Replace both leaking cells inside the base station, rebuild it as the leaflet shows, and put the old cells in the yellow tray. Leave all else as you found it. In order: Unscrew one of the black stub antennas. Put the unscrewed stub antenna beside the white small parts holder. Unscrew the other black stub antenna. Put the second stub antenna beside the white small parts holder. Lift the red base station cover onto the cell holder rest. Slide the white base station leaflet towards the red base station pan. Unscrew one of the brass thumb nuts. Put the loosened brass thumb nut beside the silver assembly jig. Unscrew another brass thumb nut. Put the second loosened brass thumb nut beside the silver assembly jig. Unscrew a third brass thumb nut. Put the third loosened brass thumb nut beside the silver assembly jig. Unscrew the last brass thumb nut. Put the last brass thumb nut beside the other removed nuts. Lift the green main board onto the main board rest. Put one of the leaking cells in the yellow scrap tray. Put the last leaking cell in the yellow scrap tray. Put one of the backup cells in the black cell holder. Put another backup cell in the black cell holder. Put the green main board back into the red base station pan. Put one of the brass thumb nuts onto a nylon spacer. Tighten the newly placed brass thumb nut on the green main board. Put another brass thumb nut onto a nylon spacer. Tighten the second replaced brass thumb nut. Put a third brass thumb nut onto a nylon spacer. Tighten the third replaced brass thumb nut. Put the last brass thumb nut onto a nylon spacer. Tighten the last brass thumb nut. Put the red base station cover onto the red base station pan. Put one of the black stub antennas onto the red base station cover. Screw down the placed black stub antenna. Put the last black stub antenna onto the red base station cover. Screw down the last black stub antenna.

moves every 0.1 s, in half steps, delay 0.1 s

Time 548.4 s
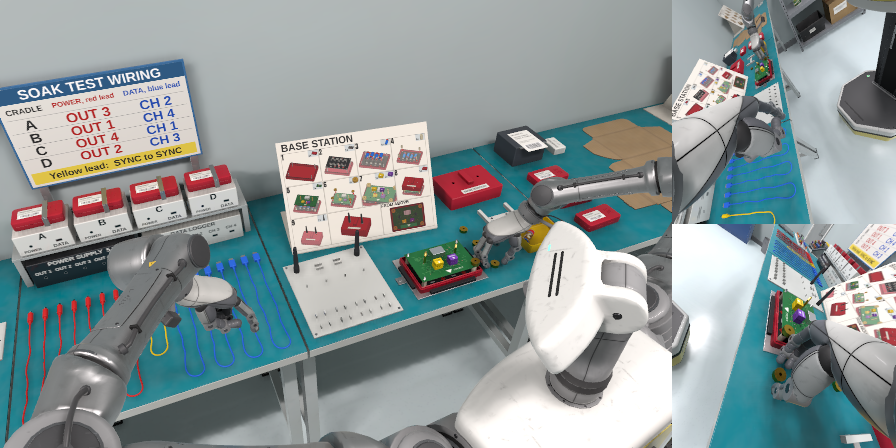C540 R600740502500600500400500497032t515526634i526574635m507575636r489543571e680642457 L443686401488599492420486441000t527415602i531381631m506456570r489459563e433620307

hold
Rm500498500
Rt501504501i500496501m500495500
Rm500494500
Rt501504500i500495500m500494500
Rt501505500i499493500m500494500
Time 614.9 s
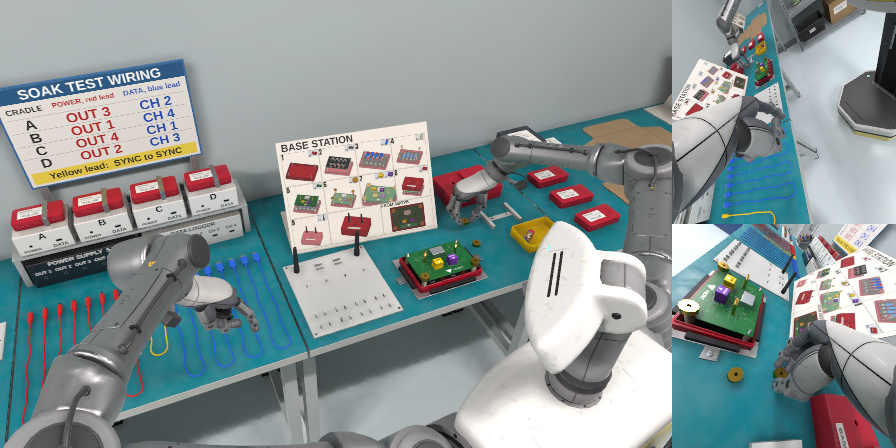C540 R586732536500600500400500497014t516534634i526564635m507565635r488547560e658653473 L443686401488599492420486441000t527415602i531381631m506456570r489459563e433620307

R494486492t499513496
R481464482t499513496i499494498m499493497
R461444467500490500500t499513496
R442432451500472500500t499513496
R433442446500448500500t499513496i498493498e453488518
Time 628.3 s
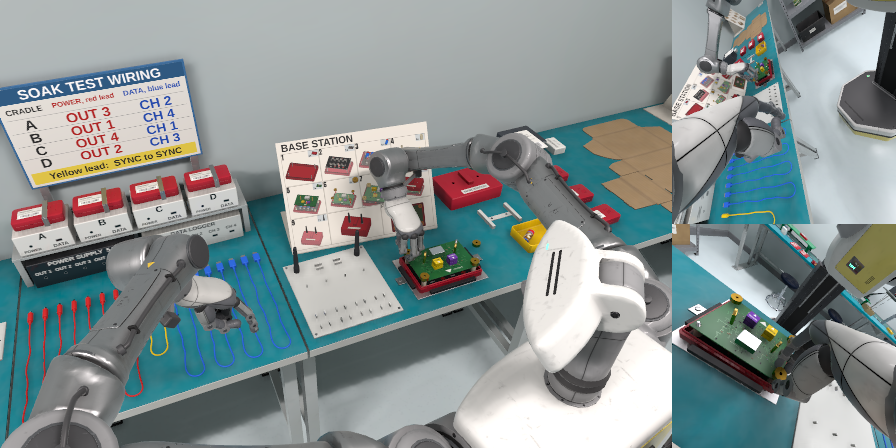C540 R543730503500600500538500407017t515531634i526565636m507564636r489544572e592648479 L443686401488599492420486441000t527415602i531381631m506456570r489459563e433620307

R503500500500504500500t501509498i499497499m500498498r500500498
R503500500500514500500t501514497i499495498m500496497r500500497
R502498499500526500500t501510498m500496498r500500497
R503498498500544500500t500509498m500495498r500500497
R503498498501564502500t500508498r500500497
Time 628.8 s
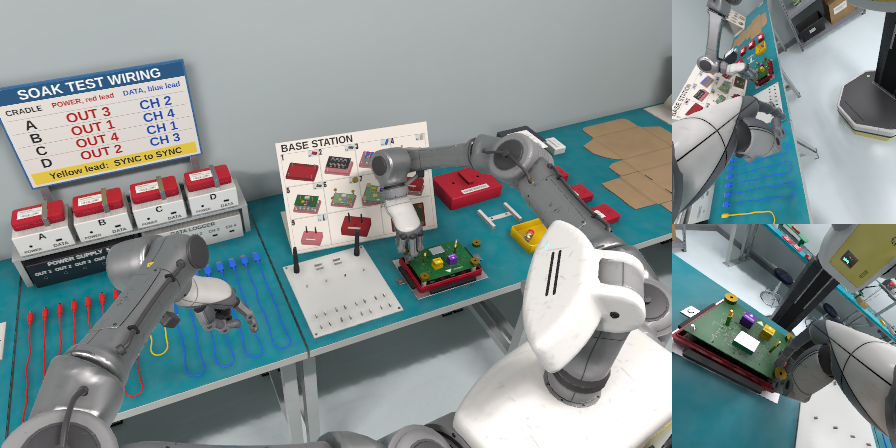C540 R542730503501600500525500403015t516533634i526565635m507564635r489544568e595649480 L443686401488599492420486441000t527415602i531381631m506456570r489459563e433620307

R504498499501586502500t501510497r500500497
R504498499501604502500t501511497i499494498r500500497
R504498499500612503500t501513496m499494497r500501497e600476506
R504498499500612503500t501513496i498493498r500501497
R504498499500612503500t501513496r500501497
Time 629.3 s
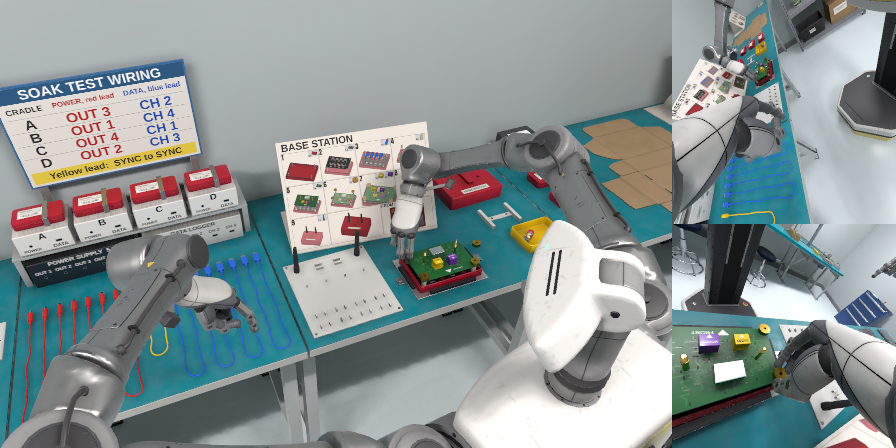C540 R542731503501600500444501417014t516534634i526565635m507563635r489545563e619643481 L443686401488599492420486441000t527415602i531381631m506456570r489459563e433620307

R503498498500614503500t501513496
R503498498500614503500t501513496m500495498r500501498
R503498498501612504500t501513496
R502498496502612503500t501513496r500501499
R499496496501608502500t500513497
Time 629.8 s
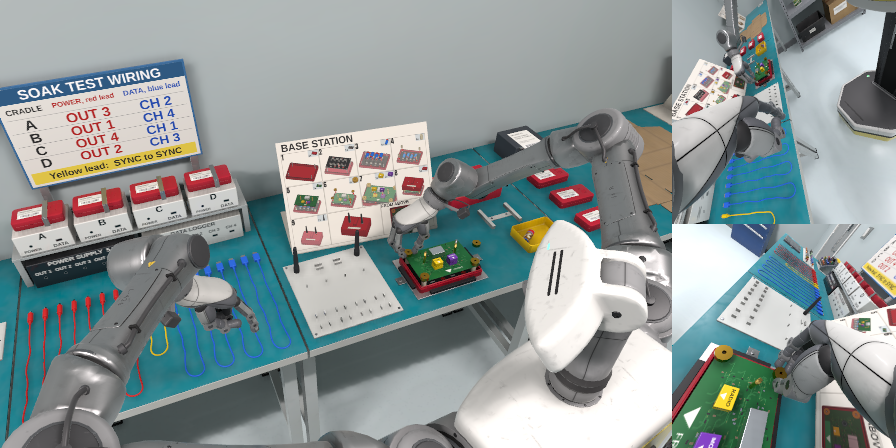C540 R543731503500600499400500503014t516534634i525565635m507563635r489546560e633630477 L443686401488599492420486441000t527415602i531381631m506456570r489459563e433620307

R499496496501588502500t500513497e453432481
R503496498503564500500t500513496i499493498
R508500497503552498500t501516495i500495498e476484496
R503498498502550499500t500514496e480496500
R502498499502564499500t500513496e479508506
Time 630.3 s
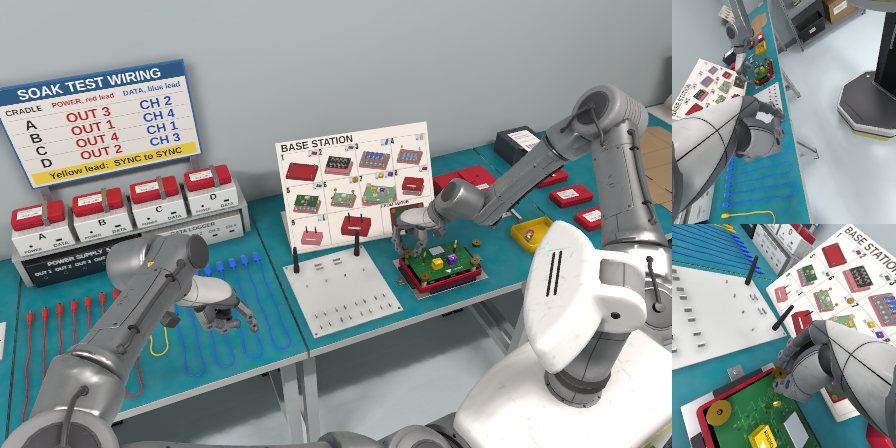C540 R542730503499600499421500561014t516534634i526565635m507563635r489546560e626620474 L443686401488599492420486441000t527415602i531381631m506456570r489459563e433620307

R502498499502588499500t500513496i498493498e473528514
R500498497502604499500t500513496e464550523
R502500496500610497500t500513496e448562525
R502500496500612497500t500514496
R502498496500612497500t500514496
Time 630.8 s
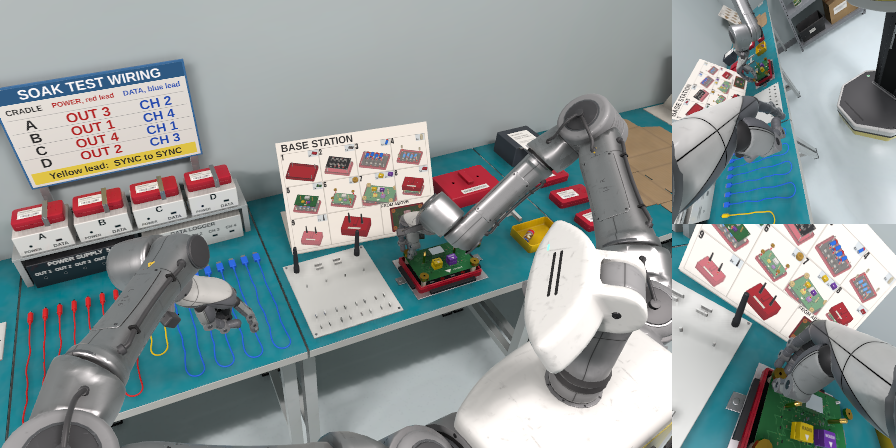C540 R543730503498600499497501600014t516534634i526565635m507563635r489546560e616630478 L443686401488599492420486441000t527415602i531381631m506456570r489459563e433620307

R500498497500612497500t500513496e392510495
R500498497500612497500t500513496
R500498497500600497500t500514496m500496499
R500498497499580496500t500514496
R500498497500552497500t500514496e455514494
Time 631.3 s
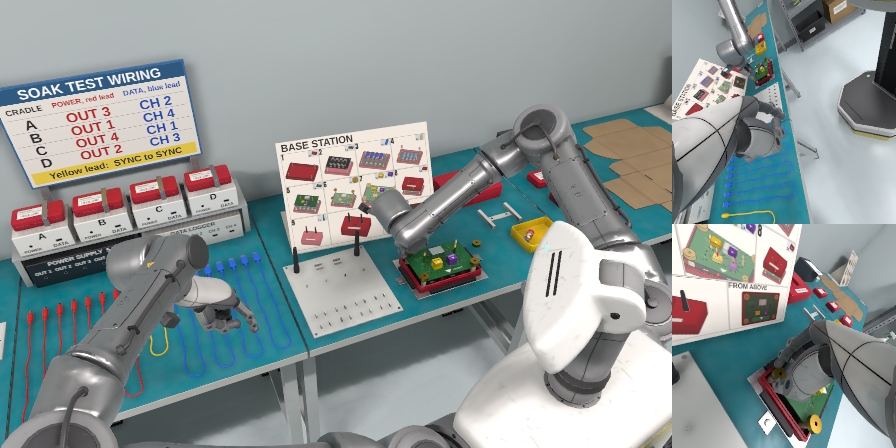C540 R543730503499600500580501560014t516533634i526565635m507563635r489546560e597633477 L443686401488599492420486441000t527415602i531381631m506456570r489459563e433620307

R500498497500524497500t500513496
R502498499t500513496
Rt500513496m500495498
Rt500513496
Rt500507498i499496499m500497499
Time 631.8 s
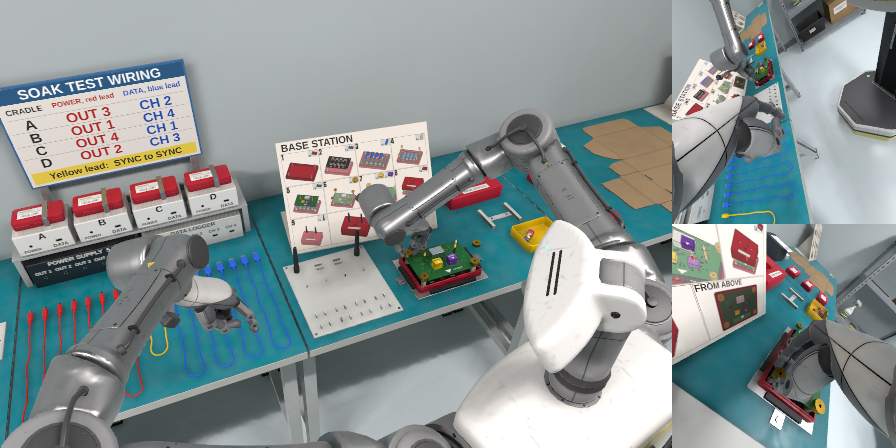C540 R543730503501600500589499547015t516533634i526565636m507563635r489546560e594634477 L443686401488599492420486441000t527415602i531381631m506456570r489459563e433620307

Rt500499500i500499500m499500500
R502498499500496503500i500501500m500501500
R502498499500488503500
R503500500500462500500t500499500i500501500m500501500
R503500500500426500500i500501500m500501500
R504498499500400500500t499496500i500504500m500504500e566484507
R504498499501390502500m500504500
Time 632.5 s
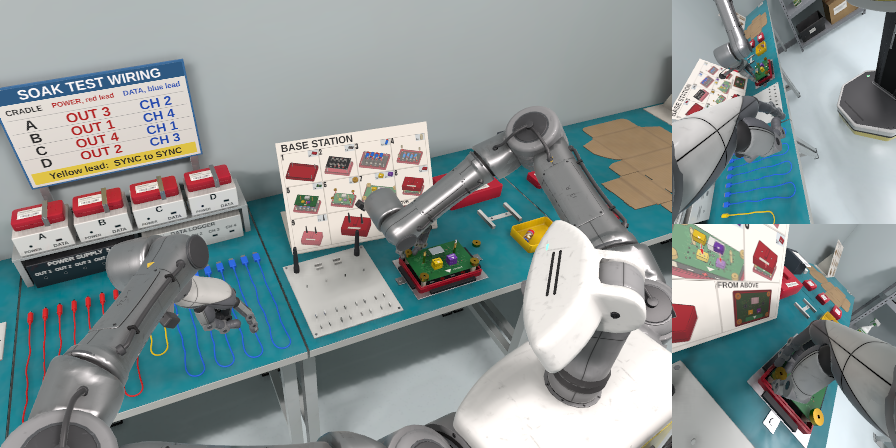C540 R542730503500600500565500576019t515532634i526568636m507566636r489546560e602631478 L443687401488599492420486441000t527415602i531381631m506456570r489459563e433620307

R503498498500388503500e593492506
R503500498498388501500t500501500m500504500r500498505
R504500499498388501500e604506500
R504500499500388503500t500501500m500501499r500499507e613524499
R504498499498388504500r500499506
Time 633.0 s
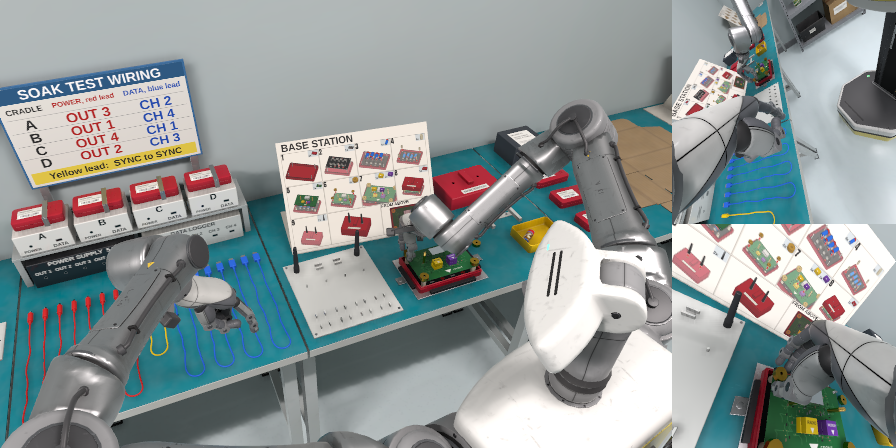C540 R542730503502600500471500596026t515530634i526571636m507572636r489544565e627631478 L443686401488599492420486441000t527415602i531381631m506456570r489459563e433620307

R506498501498390504500r500499505
R504498502498388504500r500499503e529478488
R502498499498388504500r500500502
R498496501500394503500e429440490
R498492504500404503500e428468498
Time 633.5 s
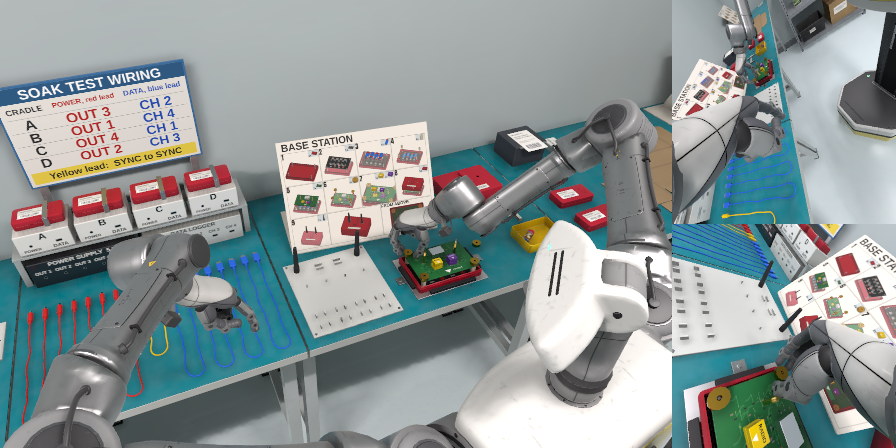C540 R543731502501600500407501537025t515530634i526571636m507571635r489543571e634627476 L443686401488599492420486441000t527415602i531381631m506456570r489459563e433620307

R504496502498408501500e445510510
R507500499497400500500e459550522
R504500499497394500500e459578529
R506500501498390497500e453598531
R503500500498388497500e440606527
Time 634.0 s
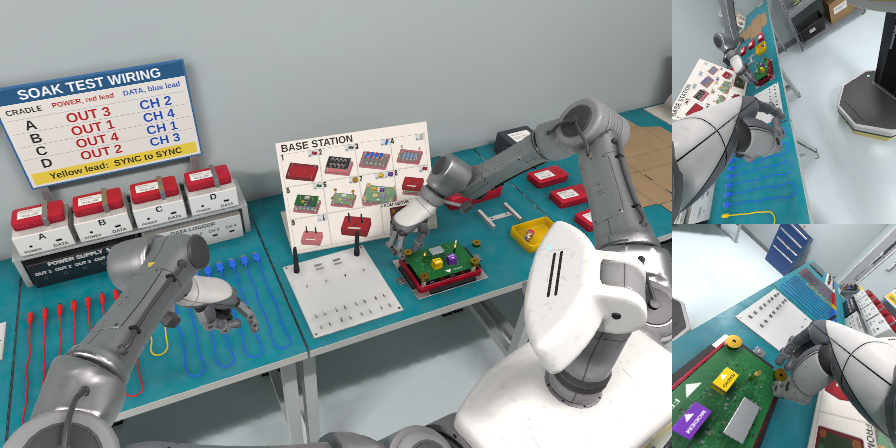C540 R542730503499600501419500441025t515529634i526571636m507571635r489544571e620635480 L443686401488599492420486441000t527415602i531381631m506456570r489459563e433620307

R504500502498390497500
R503500500498390497500
R500498497500390497500
R499498496500394497500
R499498498500418497500
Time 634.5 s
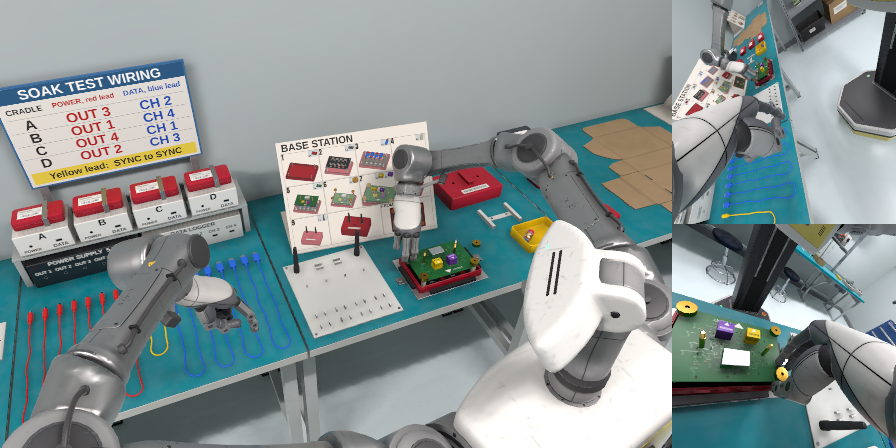C540 R543731503499600500496500400025t515529634i526571636m507571635r489544571e602647481 L443686401488599492420486441000t527415602i531381631m506456570r489459563e433620307

R499498498500446497500
R502498499500474497500
hold
hold
hold
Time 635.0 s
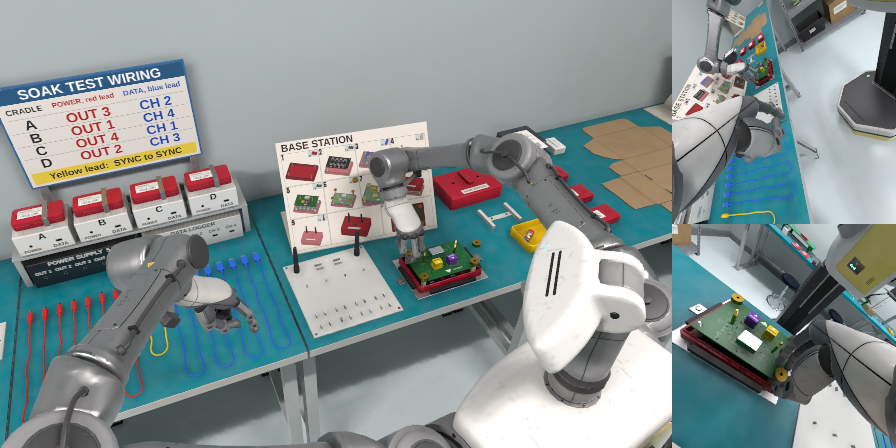C540 R543730503500600500538500408025t515529634i526571636m507571635r489544571e592648479 L443686401488599492420486441000t527415602i531381631m506456570r489459563e433620307

R503500498t500503500i500495499m500498500
Rt501504500i500493499m500496500
Rt501504501
Rt500499500i499496500m500496500
R503498498500502500500i499501501m500496501
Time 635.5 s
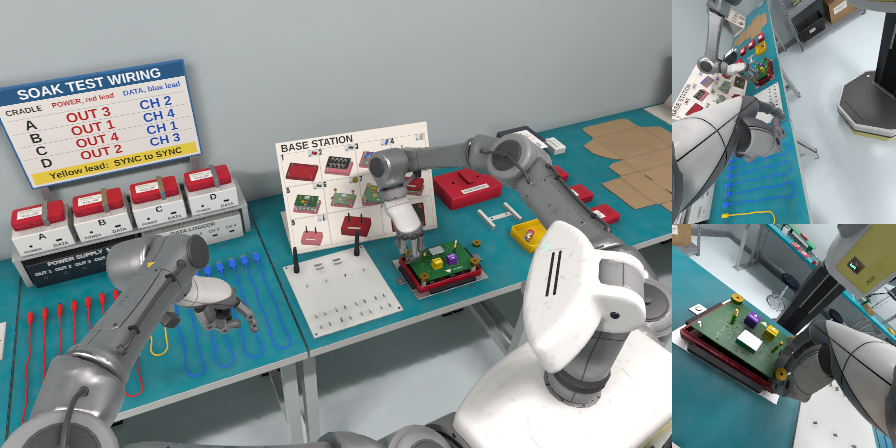C540 R543731503501600500538500408018t515531635i526565635m507567635r489544571e592648479 L443686401488599492420486441000t527415602i531381631m506456570r489459563e433620307

Rm500496500
Ri500501500m500495500
R503500500500502500500t500501500i500498500m500499500
R503500500500512500500t501506499i500496499m500498499r500500499
R504500499501526502500t501508498i500495498m500497498r500500497
R504498499501546502500t501508498
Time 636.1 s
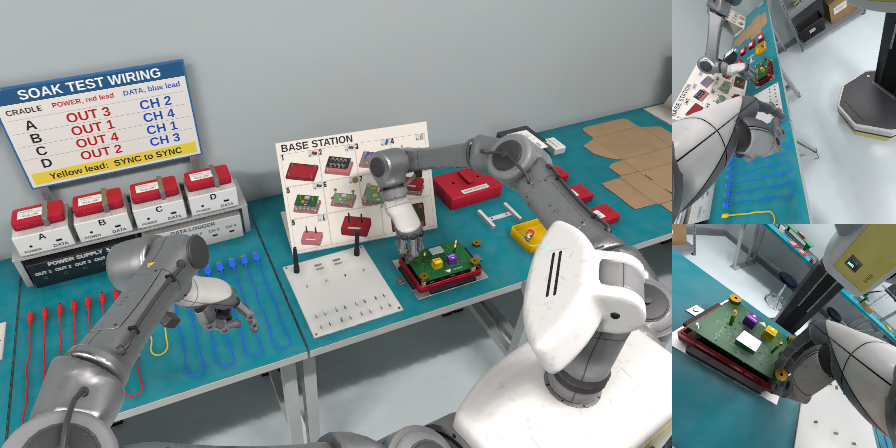C540 R543731503501600500532500405017t515531634i526564636m507564636r489544571e594649480 L443686401488599492420486441000t527415602i531381631m506456570r489459563e433620307

R504498499498564501500t501508498m500496498r500500497
R504498499498586501500t501509498i499496499m500495498r500500497
R504498499501604502500t501511498i499495499m500494498r500500497e591482510
R504498499501612502500t501512497r500500497
R504498499500614503500t501513496i499494498m499493497r500501497
